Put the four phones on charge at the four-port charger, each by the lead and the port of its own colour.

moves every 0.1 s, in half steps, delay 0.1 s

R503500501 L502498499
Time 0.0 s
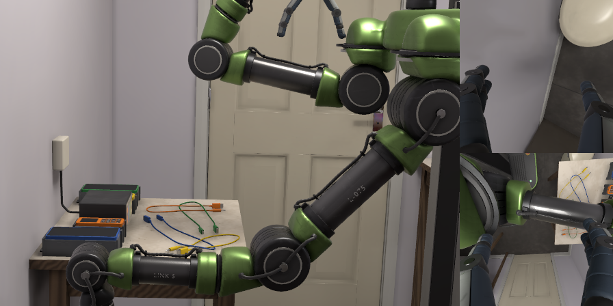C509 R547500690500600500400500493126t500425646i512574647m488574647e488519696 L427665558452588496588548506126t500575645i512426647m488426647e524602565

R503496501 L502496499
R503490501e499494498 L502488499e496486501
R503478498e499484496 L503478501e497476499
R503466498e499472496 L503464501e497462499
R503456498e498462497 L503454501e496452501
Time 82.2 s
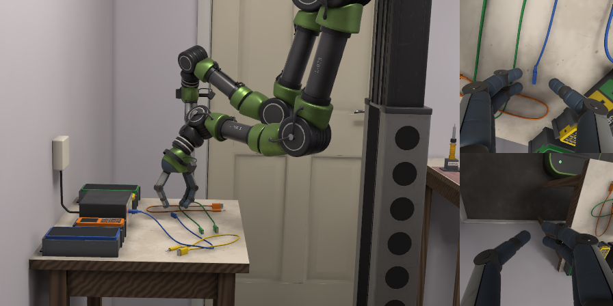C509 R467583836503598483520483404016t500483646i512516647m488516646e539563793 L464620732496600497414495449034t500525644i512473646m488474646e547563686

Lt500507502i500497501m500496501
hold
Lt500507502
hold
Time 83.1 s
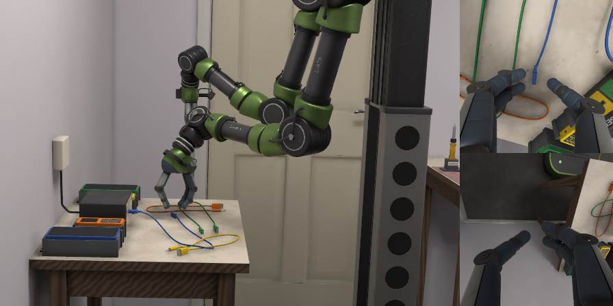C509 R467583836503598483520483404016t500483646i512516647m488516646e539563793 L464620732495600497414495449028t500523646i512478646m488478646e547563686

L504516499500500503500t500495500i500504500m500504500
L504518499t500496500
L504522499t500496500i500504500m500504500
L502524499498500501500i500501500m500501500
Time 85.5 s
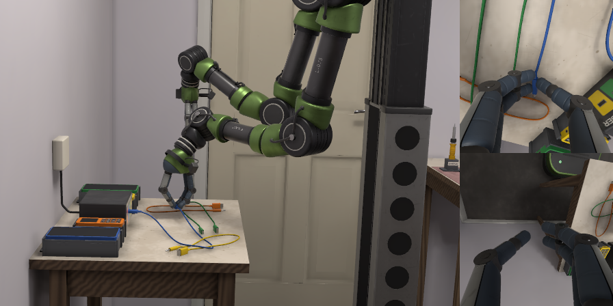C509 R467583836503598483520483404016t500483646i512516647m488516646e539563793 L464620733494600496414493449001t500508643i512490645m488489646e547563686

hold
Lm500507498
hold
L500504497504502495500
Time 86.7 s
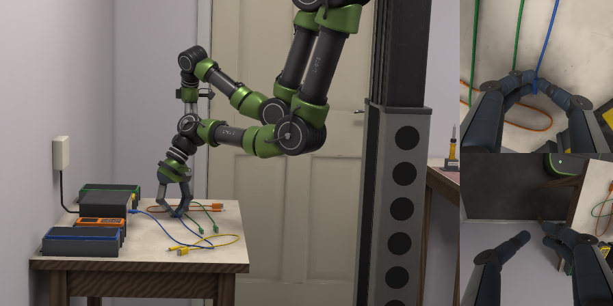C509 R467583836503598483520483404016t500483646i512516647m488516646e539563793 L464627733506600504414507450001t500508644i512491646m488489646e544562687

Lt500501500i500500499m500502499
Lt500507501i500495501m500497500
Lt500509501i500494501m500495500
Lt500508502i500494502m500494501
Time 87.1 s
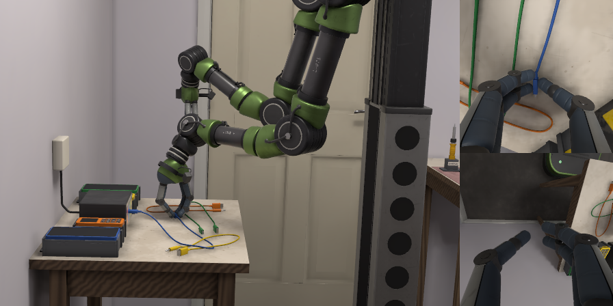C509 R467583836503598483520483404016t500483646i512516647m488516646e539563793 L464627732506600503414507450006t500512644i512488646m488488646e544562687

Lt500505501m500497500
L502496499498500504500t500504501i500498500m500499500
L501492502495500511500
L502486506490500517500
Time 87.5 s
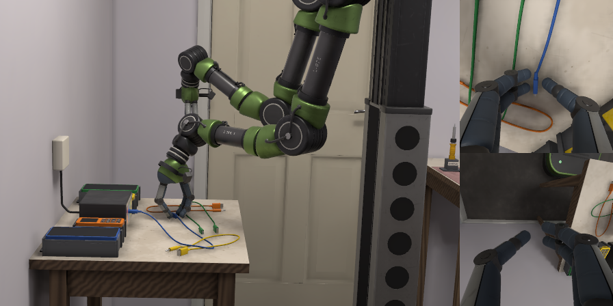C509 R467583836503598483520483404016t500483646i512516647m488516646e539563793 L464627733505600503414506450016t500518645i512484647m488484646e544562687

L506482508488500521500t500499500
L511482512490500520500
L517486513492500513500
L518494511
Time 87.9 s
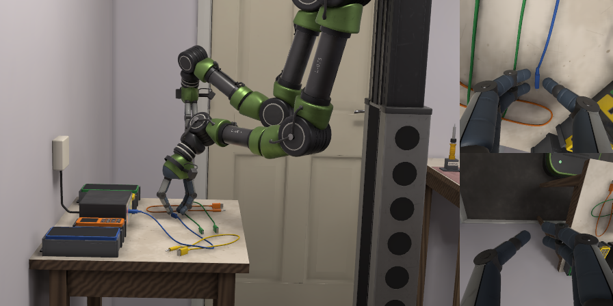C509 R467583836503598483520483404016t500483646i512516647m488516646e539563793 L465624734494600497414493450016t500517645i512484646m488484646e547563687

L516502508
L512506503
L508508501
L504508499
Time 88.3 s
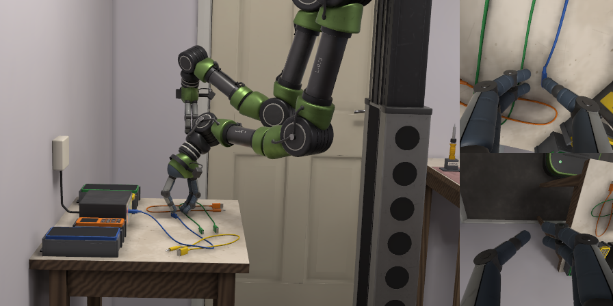C509 R467583836503598483520483404016t500483646i512516647m488516646e539563793 L467625736492600495414491450016t500517645i512484646m488484646e548563687

hold
hold
L499502496
L495502494
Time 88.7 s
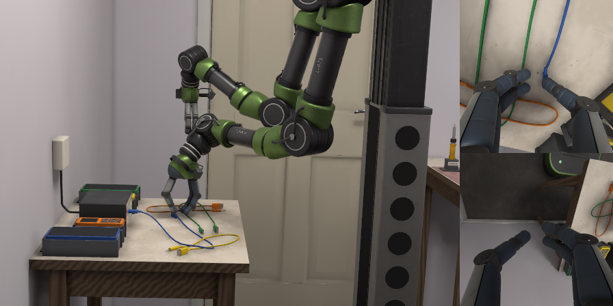C509 R467583836503598483520483404016t500483646i512516647m488516646e539563793 L467625736492600495414491450016t500517645i512484646m488484646e548563687

L492502493
L492502493
L492502493t500501501
L492502493
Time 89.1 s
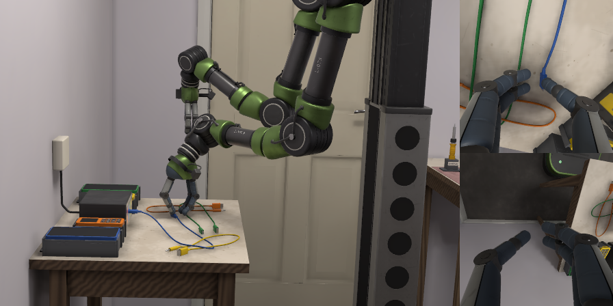C509 R467583836503598483520483404016t500483646i512516647m488516646e539563793 L466625735492600495414491450015t500516645i512484646m488484646e547563687

L492502493t500501501
L494504495
L494506495t500501500
L496506495
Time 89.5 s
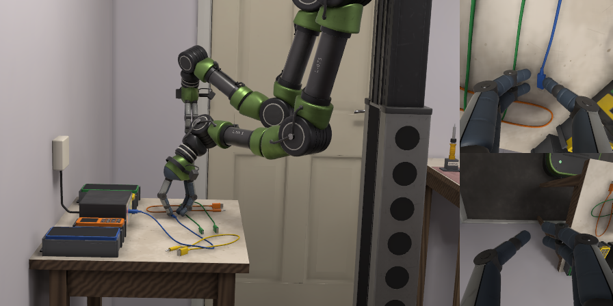C509 R467583836503598483520483404016t500483646i512516647m488516646e539563793 L464626734492600495414491450017t500518646i512484646m488484646e547563687

L498506497
Lt500499500
L500500497
hold
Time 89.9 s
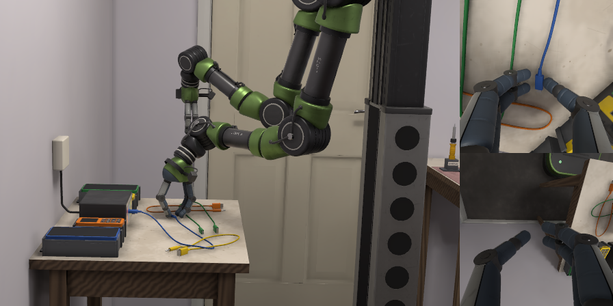C509 R467583836503598483520483404016t500483646i512516647m488516646e539563793 L463627734493600495414491450017t500518646i512484646m488484646e546563687

hold
hold
hold
L499502498505500496500
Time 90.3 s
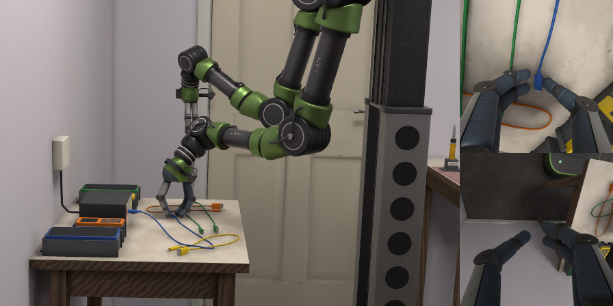C509 R467583836503598483520483404016t500483646i512516647m488516646e539563793 L463627734493600495414491450016t500517646i512484646m488484646e546563687

L498502497506500491500t500495499i500504500m500504500
L495504496509500489500t500494499
L494504495507500490500i500504500m500504500
L496502495504500492500t500498500i500504500m500504500
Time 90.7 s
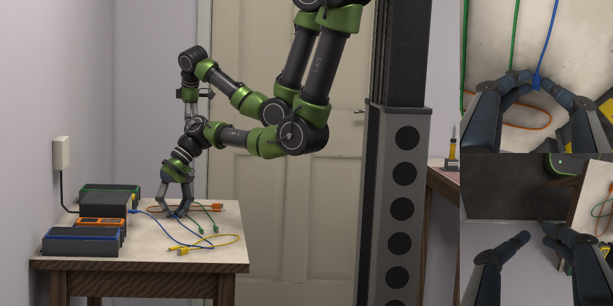C509 R467583836503598483520483404016t500483646i512516647m488516646e539563793 L463627734497600499413497450010t500514645i512486646m488487646e545563687

L499502496502500496500i500501500m500501500
Lt500496498i500503498m500504498
L502502496t500495498i500503498
L502498496t500495498i500505498m500505498
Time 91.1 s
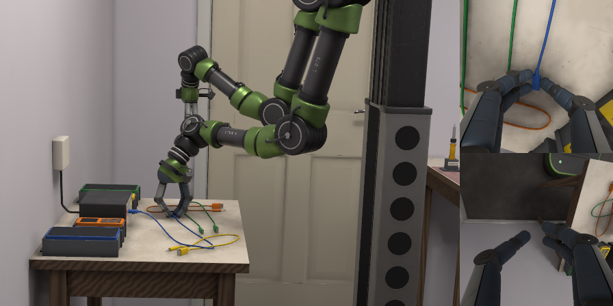C509 R467583836503598483520483404016t500483646i512516647m488516646e539563793 L462627733500600500413500450008t500513645i512487646m488487646e544562687

L503494498i500504499
L503486498
L503480498
L503474498m500502500
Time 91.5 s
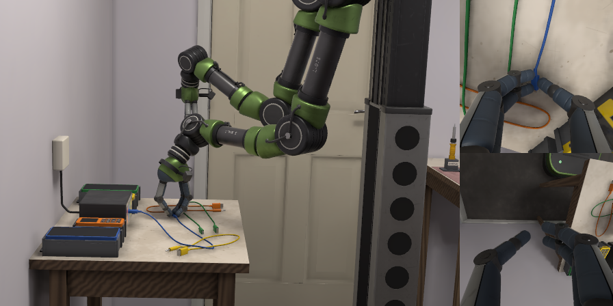C509 R467583836503598483520483404016t500483646i512516647m488516646e539563793 L462626733500600500413500450003t500510644i512489645m488490645e544562687

L502470499
L502476499
Li500503499m500502499
hold
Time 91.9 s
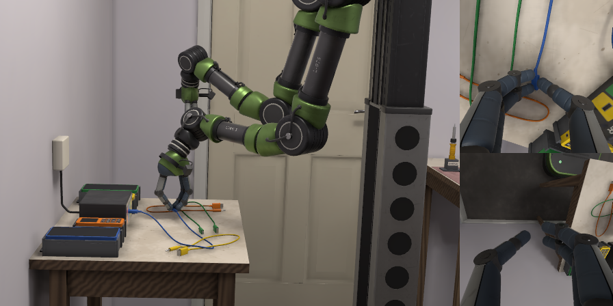C509 R467583836503598483520483404016t500483646i512516647m488516646e539563793 L462622733500600500413500450003t500510644i512489646m488490646e545563687

Lt500498499
Lm500502499
Lt500497499
L502506499m500503499
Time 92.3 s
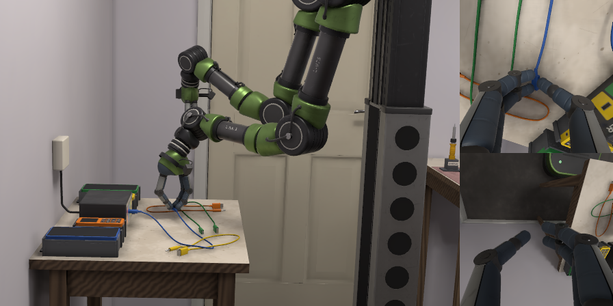C509 R467583836503598483520483404016t500483646i512516647m488516646e539563793 L462622733500600500413500450002t500509644i512490645m488490646e545563687

L502518499
L502526499
L502528499i500503499
L502520499
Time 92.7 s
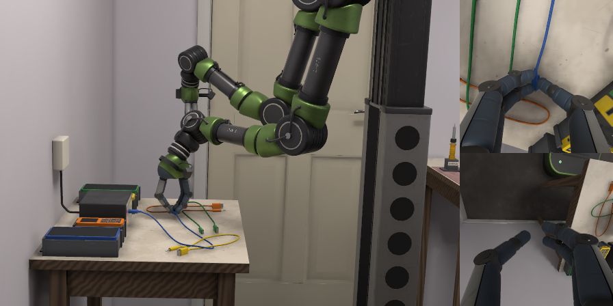C509 R467583836503598483520483404016t500483646i512516647m488516646e539563793 L462625733500600500413500450002t500509644i512490646m488490646e545562687

Lt500498500
Lt500499500i500502500m500501500
Lt500500499i500499500m500499500
Lt500501499i500498500m500498500
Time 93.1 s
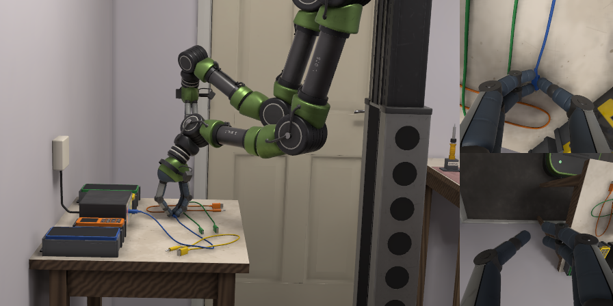C509 R467583836503598483520483404016t500483646i512516647m488516646e539563793 L462626733500600500413500450002t500510644i512490646m488491646e544562687

Lt500503500i500496500m500496500
Lt500504500i500496500m500496500
hold
Lt500502500i500499500
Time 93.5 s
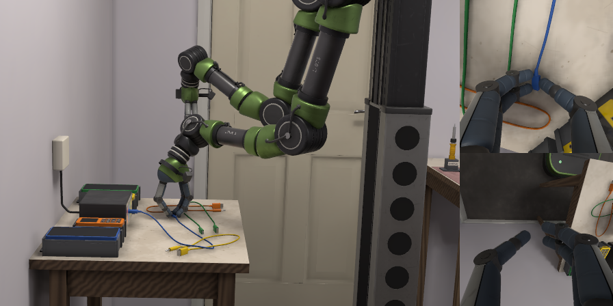C509 R467583836503598483520483404016t500483646i512516647m488516646e539563793 L462627733500600500413500450009t500513644i512486646m488487645e544562687

Lt500502501i500499501m500498501
L502500496t500502501i500499501m500498501
L505502494t500503502i500498501m500498501
L506502491
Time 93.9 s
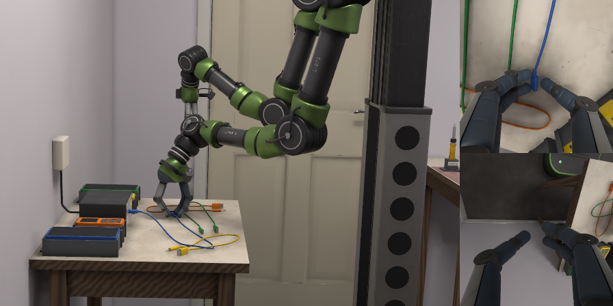C509 R467583836503598483520483404016t500483646i512516647m488516646e539563793 L462627733500600500413500450013t500515644i512485646m488485646e544562687

Lm500499500
Lt500501500m500499500
Lt500501500
hold
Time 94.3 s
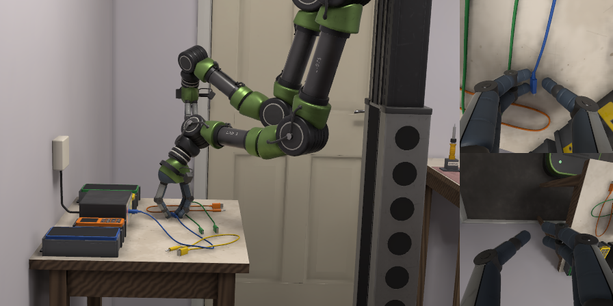C509 R467583836503598483520483404016t500483646i512516647m488516646e539563793 L463627732500600500413500450015t500517645i512484647m488484646e545563687

Lt500501500
L502500499
L502500499500498500500
L504502499498496501500t500497499i500503499m500502499
L507502500498492501500t500495499i500504499m500504499
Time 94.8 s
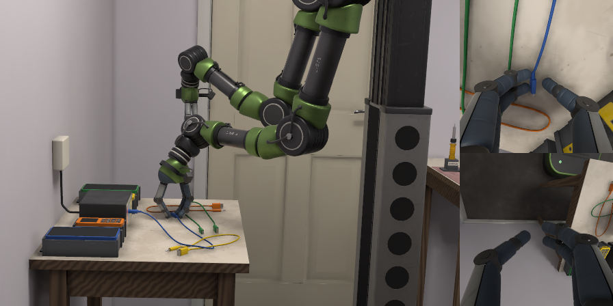C509 R467583836503598483520483404016t500483646i512516647m488516646e539563793 L463627732500600500414500450016t500517645i512484647m488484646e545563687

L508502501498492501500
L508502501498492501500t500497499
Lt500497499i500502499m500502499
Li500502500m500502500
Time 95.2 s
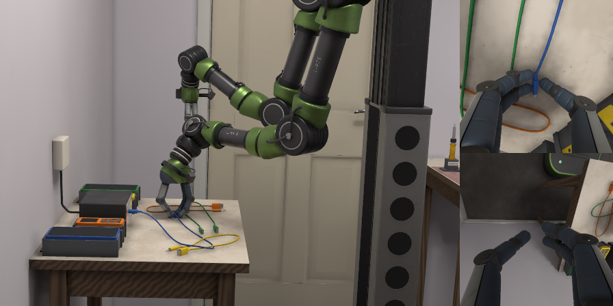C509 R467583836503598483520483404016t500483646i512516647m488516646e539563793 L464627733499600499416499446008t500513644i512488645m488487645e545563687

hold
hold
hold
Li500501500m500502500
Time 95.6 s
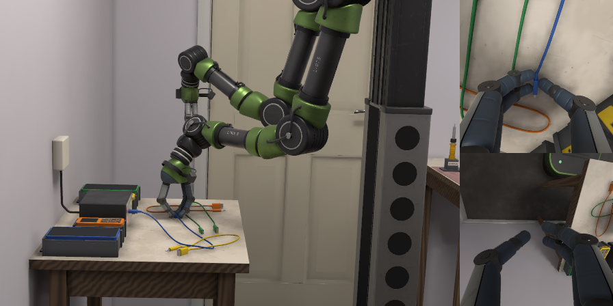C509 R467583836503598483520483404016t500483646i512516647m488516646e539563793 L464627733499600499416499445005t500511644i512489645m488489645e545562687

L502496496
L502492496
L500482497t500498500
L502474499i500502500
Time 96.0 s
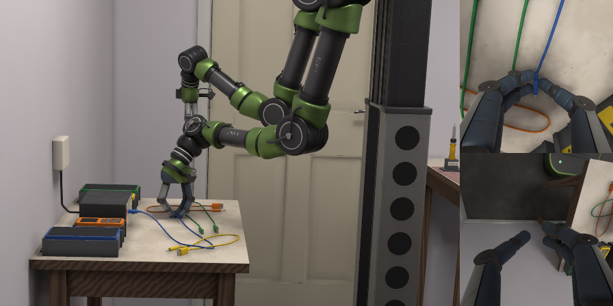C509 R467583836503598483520483404016t500483646i512516647m488516646e539563793 L464627733499600499416499445004t500511644i512489646m488489646e545563687

L502466499
L502462499m500502499
L502470499t500498499m500503499
hold
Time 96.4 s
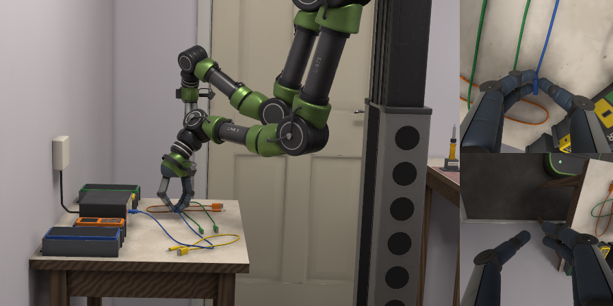C509 R467583836503598483520483404016t500483646i512516647m488516646e539563793 L464622733499600499416499445003t500510644i512490646m488489646e545563687

hold
Li500502499
Lm500502500
hold
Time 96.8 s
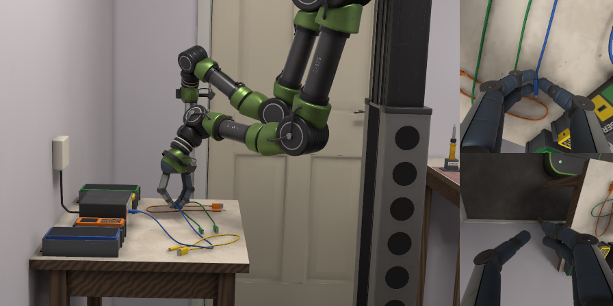C509 R467583836503598483520483404016t500483646i512516647m488516646e539563793 L464620733499600499416499445003t500510644i512490646m488490645e545563687

R503500488497502500500 L502492499500498500500
R506504468489504498500 L502482496500494500500
R510510436480508500500 L500470493503482498500
R514516401469512505500 L497460485505468494500t500498500
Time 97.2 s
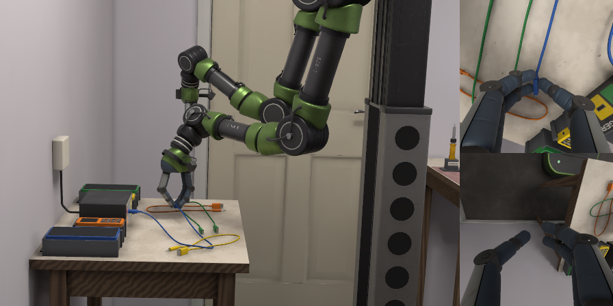C509 R468584835503598481519481404016t500483646i512516647m488516646e539563793 L464619733499600499417499444002t500510644i512491645m488490646e545563687

R515522375461516508500 L495456476509454491500
R519524363455516510500 L493456470509448491500
R519526360451516508500 L494456468511446492500t500497499
R519526360446516505500 L492458466511446492500i500501500m500503499
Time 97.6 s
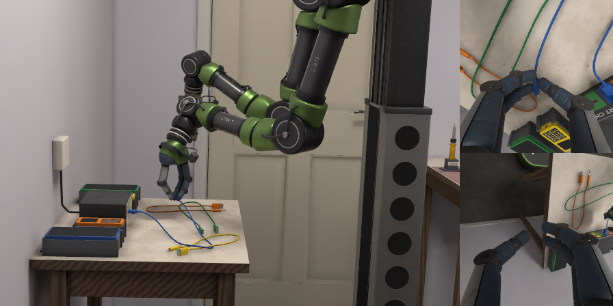C509 R469587816498592462513462408016t500483646i512516647m488516646e545564789 L463613730503600503432504427001t500510644i512492645m488490646e542562688

R518526358442516502500 L492460466511444492500
R518526358441514501500 L492462466512444493500
R518528358442514498500 L494466468511450495500i500501500
R518528358444516494500 L497472472508460497500
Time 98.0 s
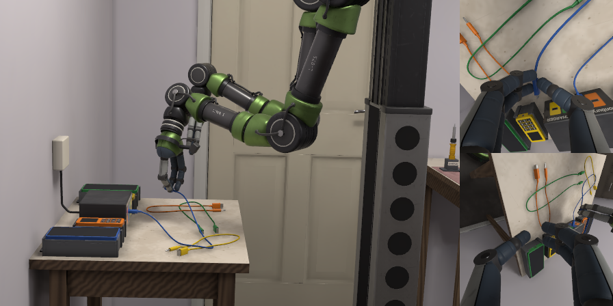C509 R472592791491576435506436424016t500483646i512516647m488516646e555566784 L462606724505599512459513410001t500509644i512492645m488490646e538561688

R519528357446518490500 L499480481506474498500
R519528357447518489500
R518528355448518493500
R518530355450518499500 L500498497
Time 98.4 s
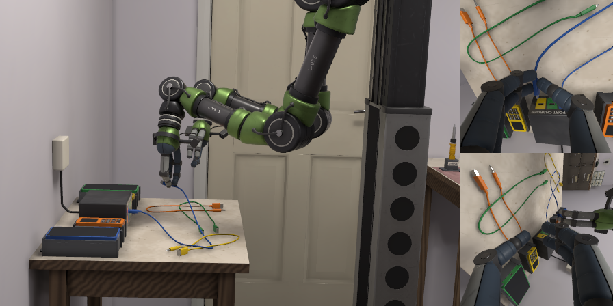C509 R475596766487553416497415447016t500483646i512516647m488516646e564566781 L461602721504598517477517404001t500509644i512492645m488490646e537561687

R516530359450520507500
R513528365453520510500
R505522378458518511500
R497518398467516509500
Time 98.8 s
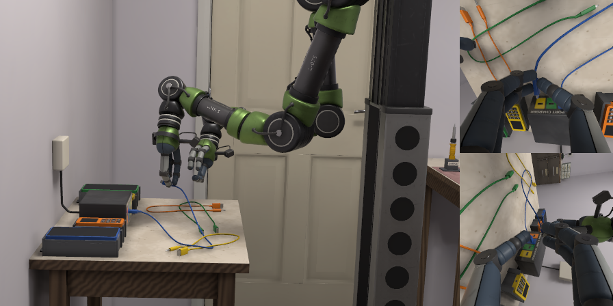C509 R477601742477526406494404474016t500483646i512516647m488516646e575565780 L461602721504598517477517404001t500509644i512492645m488490646e537561687

R492512424476512508500
R491508447
R492504469
hold
